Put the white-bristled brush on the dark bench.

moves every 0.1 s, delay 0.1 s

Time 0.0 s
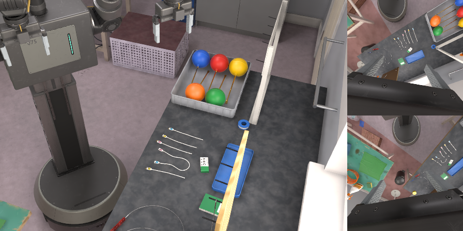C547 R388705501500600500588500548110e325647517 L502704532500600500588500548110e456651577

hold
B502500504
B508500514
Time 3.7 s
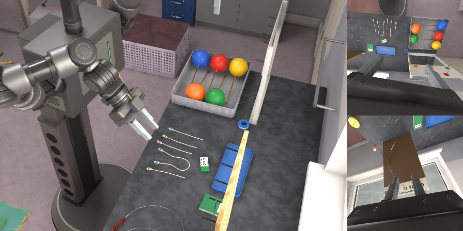C547 R489722435564572473541497591033e391671427 L548704582500600500548500588110e486651595

R519520451491498482500
R520521453492498482500
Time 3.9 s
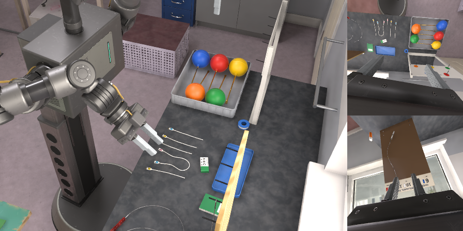C547 R493727425573561470540498592033e389680420 L548704582500600500548500588110e486651595

R521520454492498482500e486552472
R523520455491498482500e487553476
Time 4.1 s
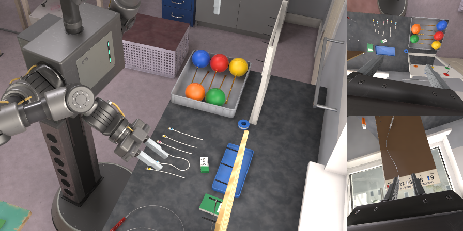C547 R497731416580550468538498592033e386690413 L548704582500600500548500588110e486651595

R526519459491498481500e491552480
R528516464492499482500e498546485
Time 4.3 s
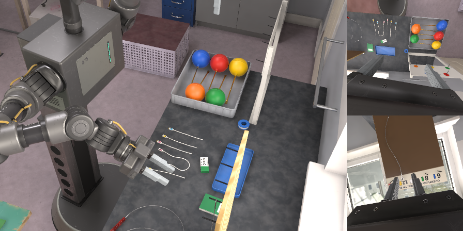C547 R502735407586538467537499593033e384701408 L548704582500600500548500588110e486651594

R526511472493499484500e505535490
R521506482494499488500
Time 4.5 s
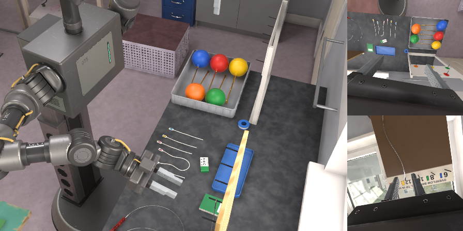C547 R508738399590526465536499593033e384710405 L548704581500600500548500588110e486651595

R512502492497499493500
hold
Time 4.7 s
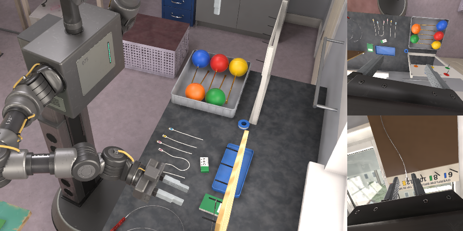C547 R512739396592518465535500594033e385715404 L548704582500600500548500588110e486651595

R500499500499500498500
hold
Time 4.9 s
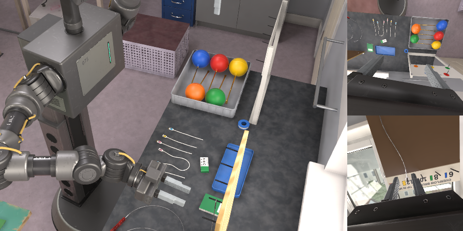C547 R512739396592517466535500594033e386716404 L548704582500600500548500588110e486651595

R500500500500500500500
hold
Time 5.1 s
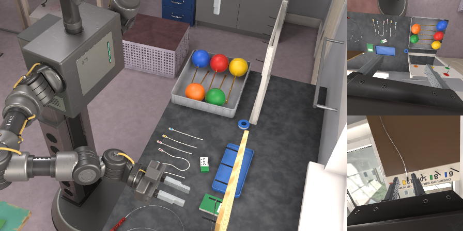C547 R512739396592516465535500594033e386717403 L548704582500600500548500588110e486651595

hold
hold
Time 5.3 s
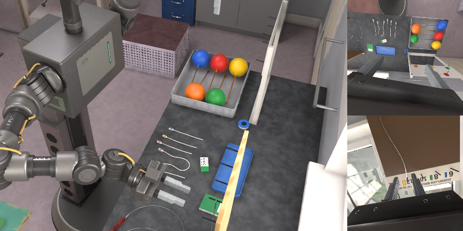C547 R512739396592516465535500594033e386716403 L548704582500600500548500588110e486651595

R509500496500500500491
R518499492500499500500
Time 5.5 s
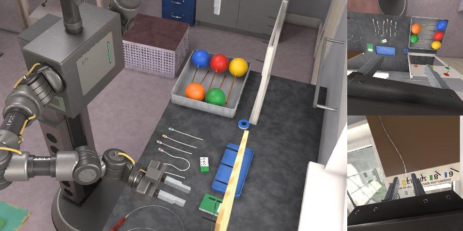C547 R512739396592516465535500594033e386716403 L548704582500600500548500588110e486651595

R529500488
R534500485500499500500
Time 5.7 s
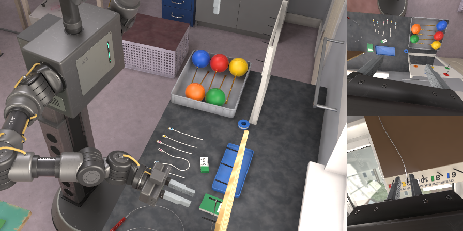C547 R517739394593516466534500594024e389716404 L548704582500600500548500588110e486651595

R533500487e531496504
R528499490e528495505
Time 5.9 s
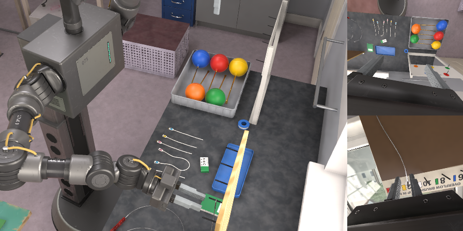C547 R524739391593517467534500594024e395716404 L548704582500600500548500588110e486651595

R521499493e522497504
R514499495e515500503
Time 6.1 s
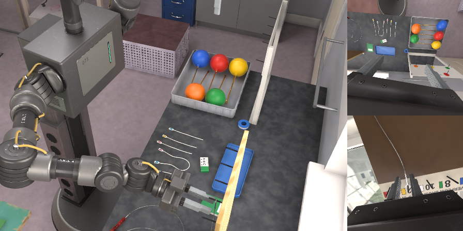C547 R530739389593517467534500594024e401715405 L549705582500600500548500588110e486651594

R507499498e508499502
R503500499
